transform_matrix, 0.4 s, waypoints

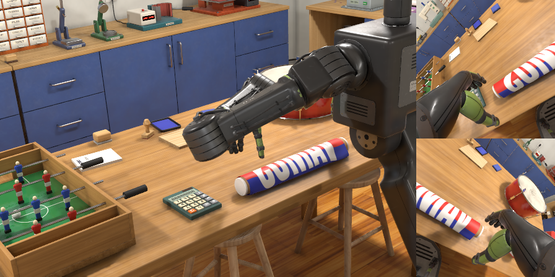R 326 -193 158, -15 1 -99, 99 -4 -15, 88, tips 15 -4 125, 21 99 125, 4 98 125, -13 98 122, -27 97 106. L 339 213 159, -15 2 -99, -99 3 15, 88, tips 15 5 124, 21 -98 125, 4 -99 126, -13 -99 122, -27 -95 107. Base. Camera -843 1207 851, 75 -54 -39, -60 -79 -6
right matrix: 0.037 0.987 -0.154 0.326 0.999 -0.036 0.012 -0.193 0.006 -0.154 -0.988 0.158; gripper: 0.088; thumb: 0.015 -0.004 0.125; index: 0.021 0.099 0.125; middle: 0.004 0.098 0.125; ring: -0.013 0.098 0.122; little: -0.027 0.097 0.106
left matrix: -0.032 -0.988 -0.150 0.339 -0.999 0.030 0.020 0.213 -0.015 0.150 -0.989 0.159; gripper: 0.088; thumb: 0.015 0.005 0.124; index: 0.021 -0.098 0.125; middle: 0.004 -0.099 0.126; ring: -0.013 -0.099 0.122; little: -0.027 -0.095 0.107
base: 0.000 0.000 0.000

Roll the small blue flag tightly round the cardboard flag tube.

done
